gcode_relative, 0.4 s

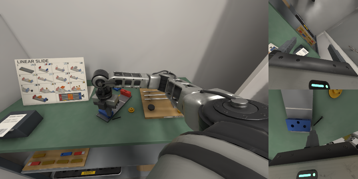R 421 -174 63, 0 0 -100, -84 -54 0, 0. L 420 262 301, 0 0 -100, 0 100 0, 110. Base. Head -43 36. Camera 104 -60 445, 59 -55 -59, -68 -73 0

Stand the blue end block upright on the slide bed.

T1 G91 G1 X0.0 Y-0.5 Z0.3 A0.1 B-0.1 C-37.9 S0.0
